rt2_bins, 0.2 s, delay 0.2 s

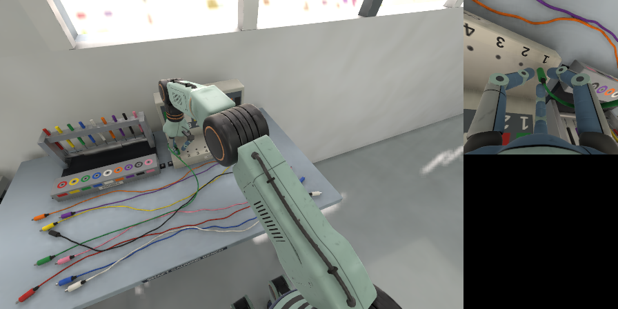R 643 148 81, 2 14 -99, 15 98 14, 25, tips 0 -20 147, 18 10 147, -18 11 147. Base. Camera 47 177 631, 62 -29 -73, -42 -91 0

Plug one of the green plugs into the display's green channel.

0 128 128 130 122 129 127 212 128 128 128 127 128 128 128 128 128 128 128 128
